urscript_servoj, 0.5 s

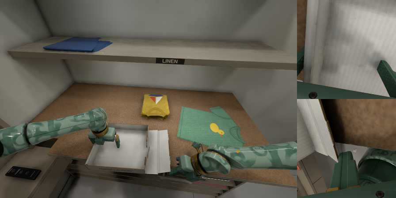R joints 82 45 -121 117 -114 25 -116, 334 -77 20, -2 63 -77, 2 -77 -63, 0. L joints 61 50 -79 103 92 -96 85, 433 252 16, 0 2 -100, 3 -100 -2, 109. Torso joints 337. Base. Head 6 40. Camera 149 7 583, 76 8 -64, 10 -100 0
servoj([1.4241, 0.7849, -2.1144, 2.0357, -1.9886, 0.4294, -2.0264]) # right
rq_move(255) # right
servoj([1.0606, 0.8663, -1.3723, 1.8058, 1.6085, -1.6782, 1.4861]) # left
rq_move(3) # left
set_torso([0.337])
set_base([0.000, 0.000, 0.0000])
set_head([0.0981, 0.7014])

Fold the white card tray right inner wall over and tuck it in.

servoj([1.5128, 0.7283, -2.0657, 2.0230, -1.8508, 0.4938, -2.0782]) # right
rq_move(249) # right
servoj([1.0600, 0.8503, -1.3866, 1.7944, 1.5947, -1.6932, 1.5067]) # left
rq_move(0) # left
set_base([0.000, 0.000, 0.0004])
